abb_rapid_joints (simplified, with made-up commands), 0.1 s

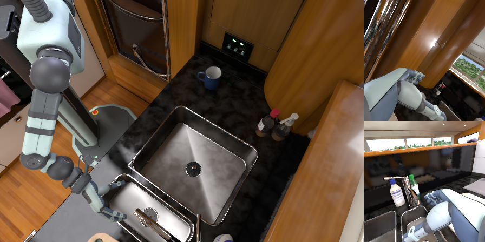R joints 153 35 -96 108 -66 25 41, 271 -687 1116, 83 -3 -55, -3 -100 1, 81, tips 13 -11 103, 17 90 104, 3 89 106, -11 90 102. L joints 144 69 63 139 20 16 33, 432 71 1283, 17 -98 -9, -98 -18 5, 81, tips 13 10 103, 18 -89 104, 3 -89 105, -11 -90 102. Torso joints 754. Camera 423 -833 1856, 9 45 -89, 98 -18 1
T_ROB_R: MoveAbsJ [153.0,35.3,-95.9,108.1,-66.0,24.9,41.2], v10, fine, tool0;
T_ROB_R: g_MoveTo 80.6;
T_ROB_R: Set_thumb [12.9,-10.6,103.2];
T_ROB_R: Set_index [17.4,89.5,103.8];
T_ROB_R: Set_middle [3.1,89.3,105.6];
T_ROB_R: Set_ring [-10.5,90.0,102.1];
T_ROB_L: MoveAbsJ [144.4,69.0,63.2,139.4,20.0,15.8,32.7], v10, fine, tool0;
T_ROB_L: g_MoveTo 80.6;
T_ROB_L: Set_thumb [12.6,10.3,103.3];
T_ROB_L: Set_index [17.8,-89.0,104.3];
T_ROB_L: Set_middle [3.3,-89.5,105.3];
T_ROB_L: Set_ring [-10.6,-90.1,102.1];
Set_torso [753.7];

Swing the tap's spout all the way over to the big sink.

T_ROB_R: MoveAbsJ [150.8,35.3,-91.4,100.6,-59.4,24.0,51.0], v300, fine, tool0;
T_ROB_R: Set_thumb [12.9,-10.2,102.9];
T_ROB_R: Set_index [17.3,89.6,103.8];
T_ROB_R: Set_ring [-10.5,89.6,102.5];
